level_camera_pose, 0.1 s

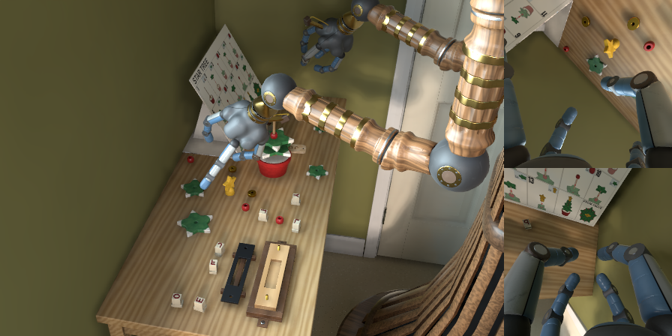R 195 811 1668, -46 78 44, 69 -1 73, 51, tips 0 -35 179, 35 0 179, 0 35 179, -35 0 179. L -76 839 1200, -48 79 37, 80 57 -18, 65, tips 0 43 179, 146 0 157, 0 -42 179, -144 0 160. Base. Camera 1034, 0 60 80, 100 0 0
R549703667454578544569499573051t500500500i500500500m500500500r500500500 L481710550452579537580557482065t500500500i500500500m500500500r500500500 B500500500

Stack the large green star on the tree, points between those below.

R549703667454578544569500573051t500499500i500500499 L474717543458587527584548476064t500500499r497500497
